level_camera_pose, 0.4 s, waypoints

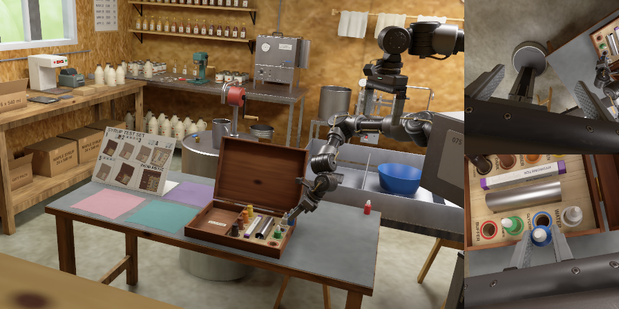R 300 820 1646, -55 82 17, 30 0 96, 29. L 435 271 1199, 0 100 0, -38 0 93, 110. Base. Camera 924, 2 32 95, 100 -6 0
R575705661445582517530500596029 L609568550500600500462500593110 B500500500

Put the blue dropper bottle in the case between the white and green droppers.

R571707662445582517529500596026
